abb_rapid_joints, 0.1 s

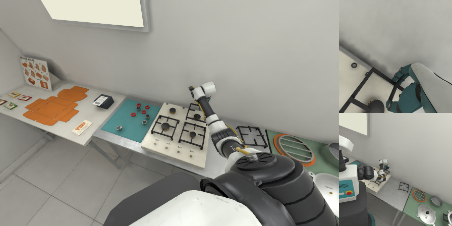R joints 26 31 72 12 -79 36, 506 -512 143, -13 13 -98, 69 -70 -19, 43, tips 14 18 125, 23 76 126, 6 76 125, -10 43 56, -22 42 51. Torso joints 460. Base. Head -26 49. Camera 62 -40 760, 59 -28 -75, -44 -90 0
MoveAbsJ [26.3,30.8,72.2,12.4,-79.2,36.0], vmax, fine, tool0;
g_MoveTo 42.6;
Set_thumb [14.2,18.0,124.6];
Set_index [23.1,75.6,125.5];
Set_middle [5.9,75.7,125.4];
Set_ring [-9.9,43.1,55.5];
Set_little [-21.9,42.0,50.6];
Set_torso [460.3];
Set_base [0.0,0.0,0.0];
Set_head [-25.8,48.8];

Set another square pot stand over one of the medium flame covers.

MoveAbsJ [26.3,30.1,69.6,12.5,-77.1,35.6], vmax, fine, tool0;
g_MoveTo 27.6;
Set_thumb [17.0,48.2,116.4];
Set_index [21.8,59.5,122.4];
Set_middle [5.6,60.6,121.2];
Set_ring [-10.0,43.3,55.5];
Set_little [-21.2,41.2,51.0];
